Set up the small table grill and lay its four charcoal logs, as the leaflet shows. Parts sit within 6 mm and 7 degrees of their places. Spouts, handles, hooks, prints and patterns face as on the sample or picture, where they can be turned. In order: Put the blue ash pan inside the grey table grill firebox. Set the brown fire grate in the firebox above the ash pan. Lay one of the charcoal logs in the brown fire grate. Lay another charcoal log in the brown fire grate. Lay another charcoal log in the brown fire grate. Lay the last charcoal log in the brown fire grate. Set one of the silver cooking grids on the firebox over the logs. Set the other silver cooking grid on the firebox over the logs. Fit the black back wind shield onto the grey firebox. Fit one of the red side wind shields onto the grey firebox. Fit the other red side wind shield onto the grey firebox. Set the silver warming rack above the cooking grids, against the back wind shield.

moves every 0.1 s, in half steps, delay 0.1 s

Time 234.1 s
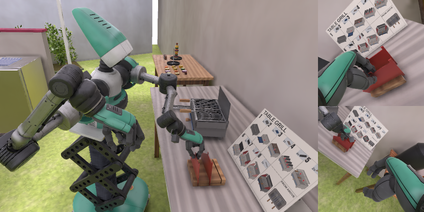C528 R474585358500600500599500517032t515523624i524571626m506571625r490541566l479540560e395595366 L540645420514599501401514494000t515462625i524447626m506448626r490460566l479461559e512594504

Lt504465482i497514492m498516490
Lt505465480i496516492m498517489r500500497l501500497
L500496500t505465481i495516492m498519489r500500497
L498490501l501499498
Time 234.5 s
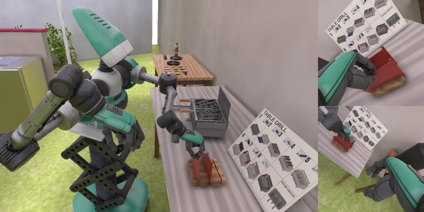C528 R474585358500600500599500517032t515523624i524571626m506571625r490541566l479540560e395595366 L540646420514599501401514494000t516460624i528449624m507449625r490460563l479461557e512594504

L498482501t504465480m498518489r500500497l500500498
L498472501l500500498e500480500
L497460500i496517492r500500497l500500498
L497454500
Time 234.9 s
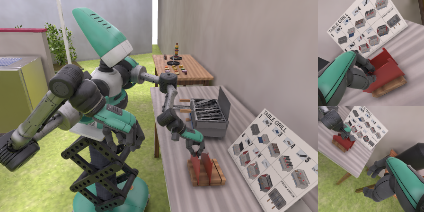C528 R474585358500600500599500517032t515523624i524571626m506571625r490541566l479540560e395595366 L540643420514599501401514494000t515459623i523448625m506448625r490460560l479460555e513592504

L496456501t505466481i496517491m498519488r500499498l500499498
L498462501
L500474500
L500486500r500499499l500499499
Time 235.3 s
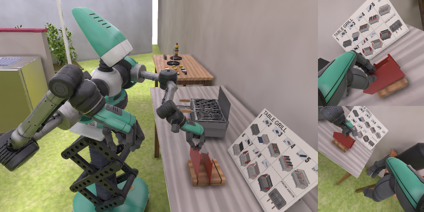C528 R474585358500600500599500517032t515523624i524571626m506571625r490541566l479540560e395595366 L540634420514599501401514494000t515459624i523448625m507449625r490459558l479459552e513588504

hold
L498496501
Lr499499499
hold
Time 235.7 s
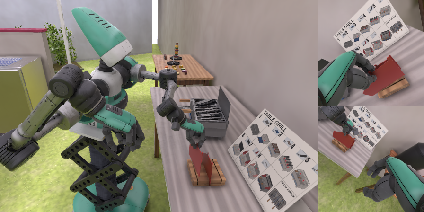C528 R474585358500600500599500517032t515523624i524571626m506571625r490541566l479540560e395595366 L540632420514599501401514494000t515459624i522448625m507449625r490459557l478458551e512587504

hold
L500490500
L500478500
L498458501
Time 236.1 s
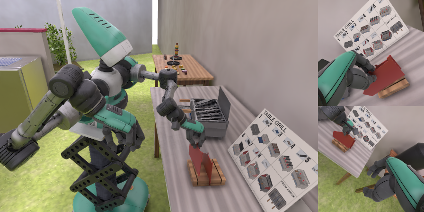C528 R474585358500600500599500517032t515523624i524571626m506571625r490541566l479540560e395595366 L540631420514599501401514494000t515459624i522448625m507449625r490458556l478458551e512587504

L498442501e497466500
L502428509500498500500e496444505
L505422516500496500500e496440508
L513428530500494500500e500442523
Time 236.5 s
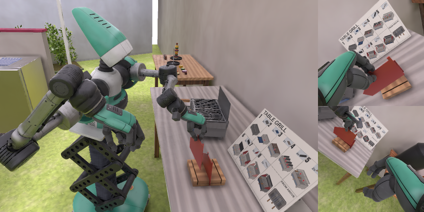C528 R474585358500600500599500517032t515523624i524571626m506571625r490541566l479540560e395595366 L540620421514599501401514494000t515459624i522448625m507449625r490458556l478458551e512580504

L519442544500490500500e504452532
L525458564500486500500e514466547
L527472578500484500500e520478558
L532478587500482500500e516472566
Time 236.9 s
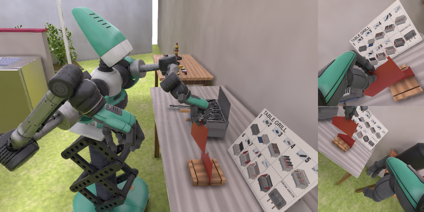C528 R474585358500600500599500517032t515523624i524571626m506571625r490541566l479540560e395595366 L544608430514599502402514487000t515459624i522448625m507449625r490458556l478458551e513570511

L530478591500480500500e511468567
L528480595501480502500e505464569
L525480594501480502500e501466567
L522480594500478500500t504466481i497517492m497519487r500499499e494462568
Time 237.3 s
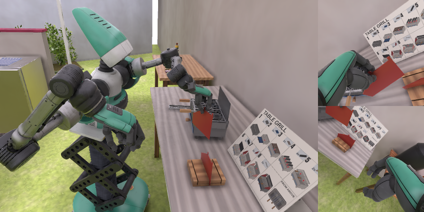C528 R474585358500600500599500517032t515523624i524571626m506571625r490541566l479540560e395595366 L551604449514599503405514473000t515459624i522448625m507449625r490458556l478458551e516563526

L519482594500478500500e483450566
L519482594501478502500e478450563
L517482593501476502500e480464559
L515488592500476500500e478470557
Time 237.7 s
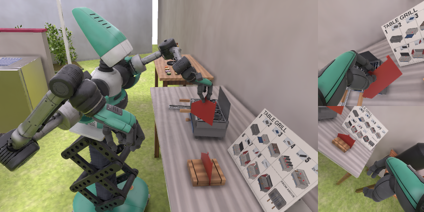C528 R474585358500600500599500517032t515523624i524571626m506571625r490541566l479540560e395595366 L555600470513599505410514458000t515459624i521447625m507450624r490457556l478458551e514554541

L517492593500476500500e478476557
L517492593501474502500e483488556
L515496595501474502500e482490552
L517498593500474500500e478488547
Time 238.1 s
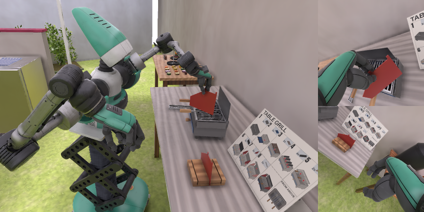C528 R474585358500600500599500517032t515523624i524571626m506571625r490541566l479540560e395595366 L559599490511599507420513442000t515459624i521447625m507450624r490457556l478458551e509549554

L517496591502474499500e481494545
L519498587501474502500e488504540
L522498584501472502500
L522498581500472500500t503467481i498518491
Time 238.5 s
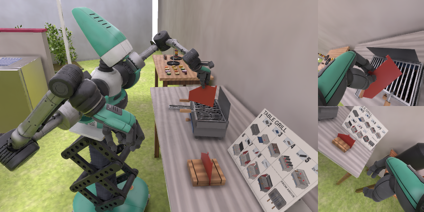C528 R474584358500600500599500517032t515523624i524571626m506571625r490541566l479540560e395595366 L563599510509599509432513428000t515459624i521447625m507450624r490457556l478458551e506548565

L524498580502474499500
L524498580502474499500
L527498580500474500500e493508523
L528502579500474500500e493508521
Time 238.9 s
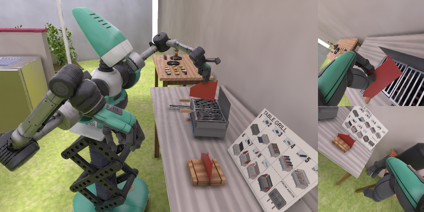C528 R474585358500600500599500517032t515523624i524571626m506571625r490541566l479540560e395595366 L568599528507599511448514415000t515459623i522447625m507450624r490457556l478458551e504552572

L530504581500472500500e496512518
L530512581500472500500e501518517
L530518581502474499500e502520516
L524528577502476499500e503524518
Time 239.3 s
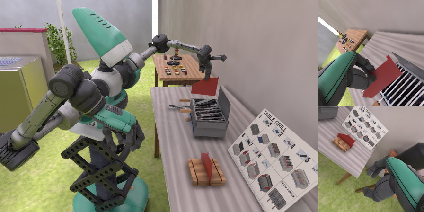C528 R474585358500600500599500517032t515523624i524571626m506571625r490541566l479540560e395595366 L575600545504599512467513407000t515459623i522447625m507450624r490457556l478458551e504555576

L522534571500478500500
L518536557500484500500
L513534543502488499500
L508526527502492499500
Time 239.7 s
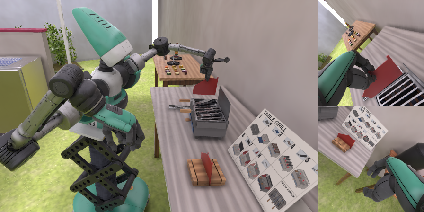C528 R474584358500600500599500517032t515523624i524571626m506571625r490541566l479540560e395595366 L580608560502599513482513403000t515459623i522447625m507450624r490457556l478458551e505560580

L503516513
L501506504500498500500t502467482i497517492
hold
Li496516493
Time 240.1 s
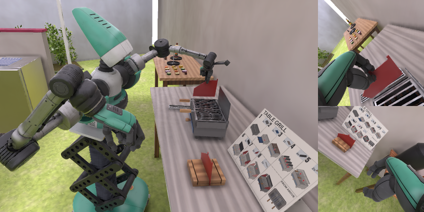C528 R474585358500600500599500517032t515523624i524571626m506571625r490541566l479540560e395595366 L581612565502599513486513402000t516459623i524447625m507450624r490457556l478458551e505562580

Lt502466481i494508496
hold
hold
Li495514494m497520487
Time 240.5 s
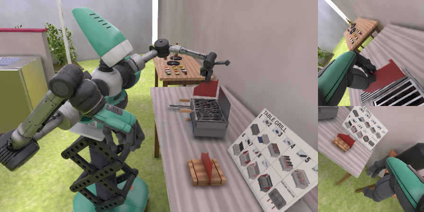C528 R474585358500600500599500517032t515523624i524571626m506571625r490541566l479540560e395595366 L581612564502599513486513402000t515459624i525448625m507449625r490457556l478458551e505562580

L497496500500498500500t503467482i495516493
L497496500500496500500
L500498500500494500500i497517492
L500498500498494501500i499520489m498517488
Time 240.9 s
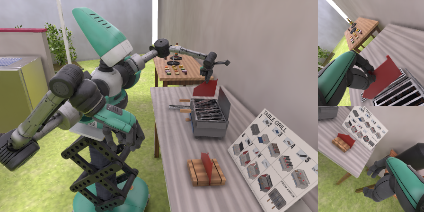C528 R474585358500600500599500517032t515523624i524571626m506571625r490541566l479540560e395595366 L581612564502599513487513402000t515459623i519446625m506451624r490457556l478458551e505562580

L499498498498496501500
L499498498500496500500t501467481i497517491
L498498501500496500500t501466481i496512494
L498496501498494501500
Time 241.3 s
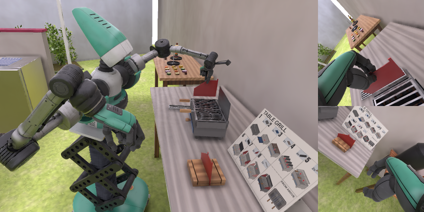C528 R474585358500600500599500517032t515523624i524571626m506571625r490541566l479540560e395595366 L581612564501599513491513401000t516460624i524449624m506450625r490457556l478458551e506562579

L497496500498494501500i497515493
L499496498500496500500
L500498500500496500500i495513494m498519487
L500498500498494501500i494509496
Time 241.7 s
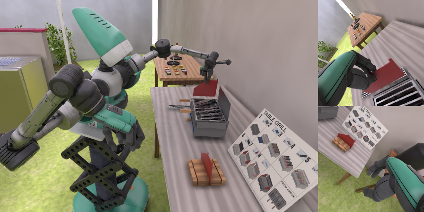C528 R474585358500600500599500517032t515523624i524571626m506571625r490541566l479540560e395595366 L580612564500599512495512401000t515460624i527450624m506449625r490457556l478458551e507562578

L497498500498494501500
L497496500500496500500i495513494
L500496500500496500500t503467482i496515493
L500498500498496501500
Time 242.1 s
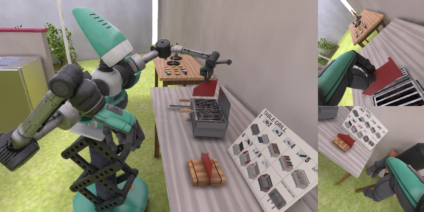C528 R474585358500600500599500517032t515523624i524571626m506571625r490541566l479540560e395595366 L580612564499599512498512401000t515459623i523447625m506449625r490457556l478458551e507562577

L499498498498496501500i497517492
L499498498500496500500i495515493
Li495513494
L498498501500498500500
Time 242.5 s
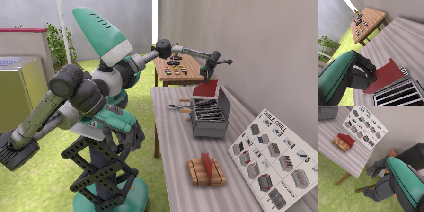C528 R474585358500600500599500517032t515523624i524571626m506571625r490541566l479540560e395595366 L580612564498599511501511401000t515459624i525448625m506449624r490457556l478458551e508562576

Li497517491m498518488
Li495515493
Li494513494
hold
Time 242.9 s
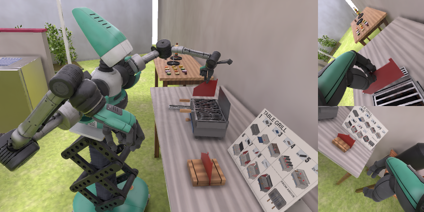C528 R474585358500600500599500517032t515523624i524571626m506571625r490541566l479540560e395595366 L580612564498599511502511401000t515460624i525449625m506449625r490457556l478458551e508562576

Li497516492
Li498519491
hold
L499498498500502500500
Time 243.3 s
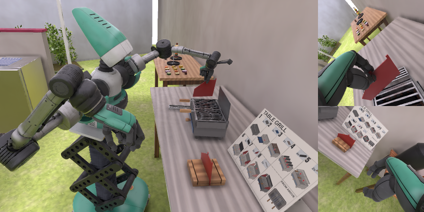C528 R474585358500600500599500517032t515523624i524571626m506571625r490541566l479540560e395595366 L580612564498599511502511401000t515459624i520447625m506451624r490457556l478458551e508562576

L499498498499504498500
L500496500499504498500
L498496501499504498500t501466482i497517492m498517489
L498498501500506500500
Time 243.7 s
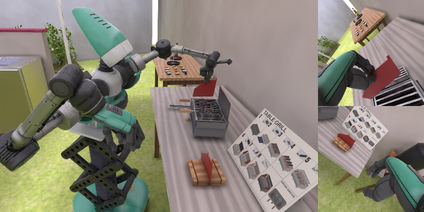C528 R474585358500600500599500517032t515523624i524571626m506571625r490541566l479540560e395595366 L580612564499599510500510401000t516459624i522447625m506451624r490457556l478458551e508562577

L500500500500506500500
L500498500500504497500t502465481i495510495m498519487
L500498500500504497500i494507496
L498498501499504498500
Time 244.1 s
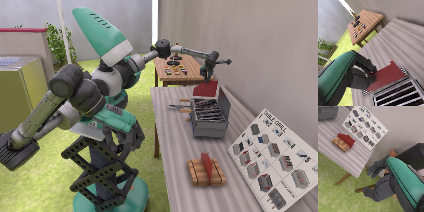C528 R474585358500600500599500517032t515523624i524571626m506571625r490541566l479540560e395595366 L580612564500599510497510401000t515460624i527450624m506449625r490457556l478458551e507563578

L497498500499504498500i495512494
L499498498499506498500t502467482i496517492
L500498500
L500498500500504500500
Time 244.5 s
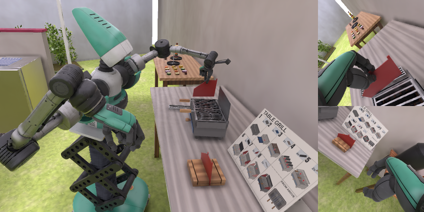C528 R474585358500600500599500517032t515523624i524571626m506571625r490541566l479540560e395595366 L580612564501600510493510401000t515459624i523447625m506450625r490457556l478458551e506563580

L500498500502504499500
L498498501500504497500
L498498501499504498500
Le496494501
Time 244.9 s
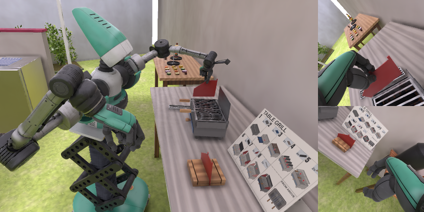C528 R474585358500600500599500517032t515523624i524571626m506571625r490541566l479540560e395595366 L580612564503599510490510401000t515459624i523447625m506450624r490457556l478458551e505563581

L499498498500502500500
hold
hold
hold
